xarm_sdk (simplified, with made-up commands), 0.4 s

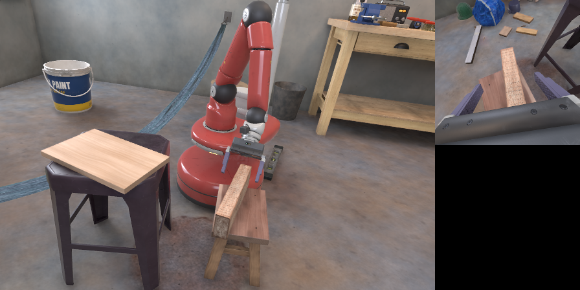R 378 303 410, 68 20 -71, 30 -95 2, 110. Camera 1089 641 935, -75 -47 -47, -57 82 10
arm.set_servo_cartesian([378.0, 303.1, 409.8, 178.1, -45.1, 18.9])
arm.set_gripper_position(850)

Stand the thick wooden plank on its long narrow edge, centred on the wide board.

arm.set_servo_cartesian([378.1, 302.4, 397.0, 180.1, -44.0, 16.5])
